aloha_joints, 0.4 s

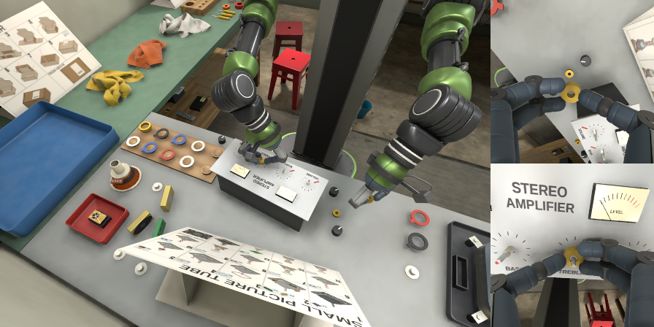R joints -17 10 68 40 -77 87, 482 -22 120, 0 -2 -100, 19 -98 1, 12, tips 0 -15 129, 12 14 130, -12 14 130. L joints 10 -7 95 26 -56 137, 479 254 166, 0 0 -100, 91 -42 0, 13, tips 0 15 130, 12 -15 130, -12 -14 130. Torso joints 834. Base. Camera 853 185 703, -48 -34 -81, -54 84 -4
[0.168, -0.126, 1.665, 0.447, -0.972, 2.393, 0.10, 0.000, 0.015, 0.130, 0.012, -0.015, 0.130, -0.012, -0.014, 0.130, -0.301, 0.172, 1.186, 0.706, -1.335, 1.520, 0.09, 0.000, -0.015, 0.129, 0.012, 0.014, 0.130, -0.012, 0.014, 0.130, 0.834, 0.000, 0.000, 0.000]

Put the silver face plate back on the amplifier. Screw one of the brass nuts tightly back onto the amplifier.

[0.166, -0.125, 1.663, 0.446, -0.972, 2.395, 0.00, 0.000, 0.009, 0.127, 0.012, -0.008, 0.126, -0.012, -0.009, 0.127, -0.385, 0.025, 1.361, 0.399, -0.769, 2.510, 0.00, 0.000, -0.009, 0.126, 0.012, 0.009, 0.128, -0.012, 0.008, 0.127, 0.834, 0.000, 0.000, 0.000]
